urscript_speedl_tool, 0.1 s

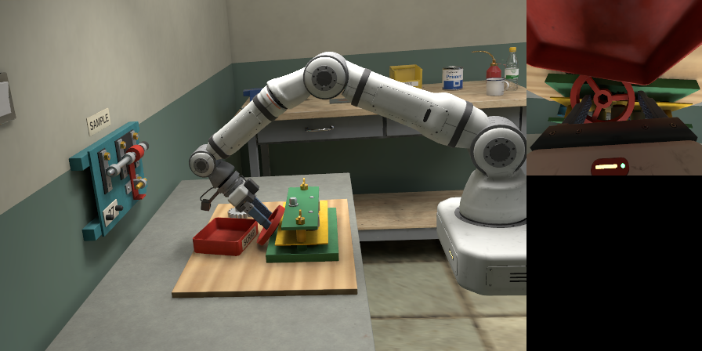R -27 522 1330, 66 75 -9, 2 10 99, 85. Base. Camera 589, -2 29 96, 100 8 0

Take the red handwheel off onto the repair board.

speedl(in_tool([-0.001, 0.006, 0.025, 0.00, 0.00, 0.00]), a=5)
rq_move(57)
set_base([0.000, 0.000, 0.00])
